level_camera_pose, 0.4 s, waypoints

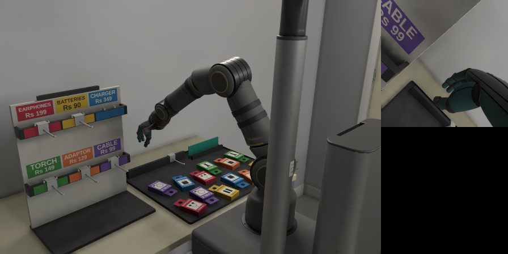R -164 499 1211, -5 98 18, -63 -18 75, 27, tips 18 37 104, 18 76 105, 3 76 105. Base. Camera 682, 0 34 94, 100 0 0
R459625553495598518437482575027t500500500i500500500m500500500 B500500500

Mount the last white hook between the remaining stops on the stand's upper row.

R472639588489597519436478574027t501500500
